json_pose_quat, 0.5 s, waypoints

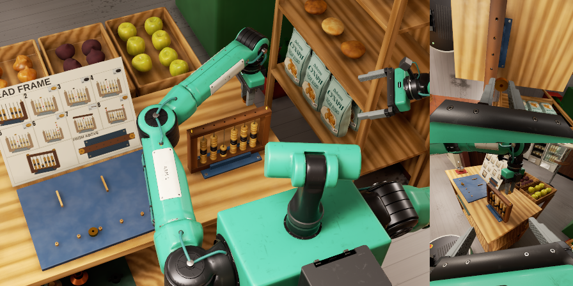R 413 -375 359, 51 70 -50, 86 -45 25, 110. L 636 -138 229, 0 0 -100, 100 1 0, 26. Base. Camera -590 475 1588, 61 -25 -75, -36 -93 2
{"right": {"position": [0.413, -0.375, 0.359], "rotation": [0.158, -0.706, -0.500, -0.475], "gripper": 0.110}, "left": {"position": [0.636, -0.138, 0.229], "rotation": [0.003, -0.703, -0.711, 0.000], "gripper": 0.026}, "base": [0.000, 0.000, 0.000]}

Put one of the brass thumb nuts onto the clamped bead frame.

{"left": {"position": [0.616, -0.208, 0.220], "rotation": [0.000, -0.662, -0.750, -0.001], "gripper": 0.000}}
